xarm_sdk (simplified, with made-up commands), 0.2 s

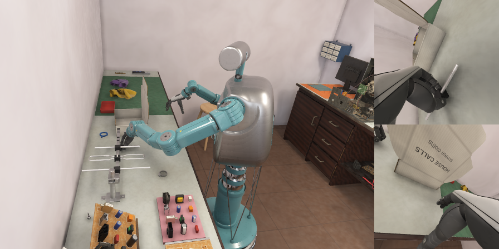R 492 -282 102, 0 0 -100, 100 0 0, 96, tips 15 -12 123, 21 106 124, 4 106 125. L 657 158 23, 34 22 -91, -53 85 0, 19, tips 16 -30 124, 21 -64 125, 4 -65 125. Base. Camera 22 1313 886, 20 -86 -47, -96 -27 9
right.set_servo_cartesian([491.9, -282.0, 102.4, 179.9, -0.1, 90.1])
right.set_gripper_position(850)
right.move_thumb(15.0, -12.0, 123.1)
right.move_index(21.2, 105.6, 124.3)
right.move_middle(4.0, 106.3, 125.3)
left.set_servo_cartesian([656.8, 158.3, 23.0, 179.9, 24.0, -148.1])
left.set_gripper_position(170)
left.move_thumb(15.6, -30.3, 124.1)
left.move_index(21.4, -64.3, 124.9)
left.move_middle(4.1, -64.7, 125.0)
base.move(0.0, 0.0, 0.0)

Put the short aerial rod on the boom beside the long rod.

left.set_servo_cartesian([651.7, 158.5, 31.0, 180.1, 24.4, -147.5])
left.set_gripper_position(38)
left.move_thumb(16.6, -47.7, 118.0)
left.move_index(20.1, -52.8, 121.2)
left.move_middle(4.0, -57.8, 122.1)
base.move(0.1, 0.0, 0.0)
